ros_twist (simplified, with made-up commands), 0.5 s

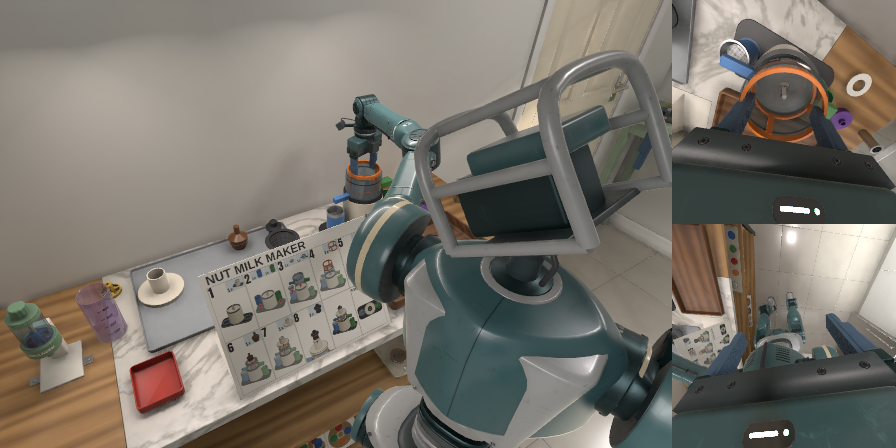R 333 -115 1419, 0 0 -100, 0 -100 0, 110. L 477 603 1082, 0 -1 -100, 100 -5 0, 76. Base. Camera -415 -67 1734, 59 52 -62, 66 -75 0

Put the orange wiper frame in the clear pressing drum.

right_twist: {linear: {x: 0.000, y: 0.000, z: 0.000}, angular: {x: 0.00, y: 0.00, z: 0.00}}
right_gripper: {position: 0.110}
left_twist: {linear: {x: 0.000, y: 0.000, z: -0.023}, angular: {x: 0.00, y: 0.00, z: 0.00}}
left_gripper: {position: 0.080}
cmd_vel: {linear: {x: 0.000, y: 0.000}, angular: {z: 0.000}}
